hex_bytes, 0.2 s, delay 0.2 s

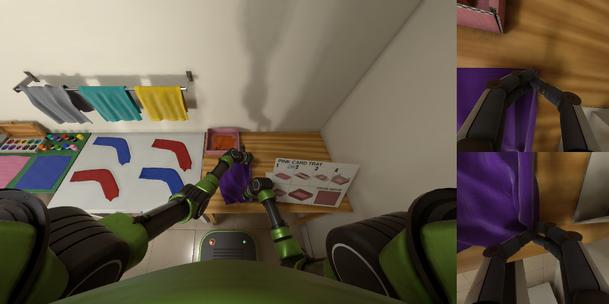R 146 926 253, 24 97 0, 97 -24 3, 0, tips 0 -5 141, 12 7 145, -12 6 144. L 131 904 505, 21 92 34, 97 -24 3, 0, tips 0 4 143, 12 -6 145, -12 -6 146. Base. Head 0 57. Camera 950, 0 84 54, 100 0 0

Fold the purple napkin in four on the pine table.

80080080081A80E801FFF8008008008008008008008008007D37B477E83B7BE80AEB38008008008007EF804800800800800800800800800
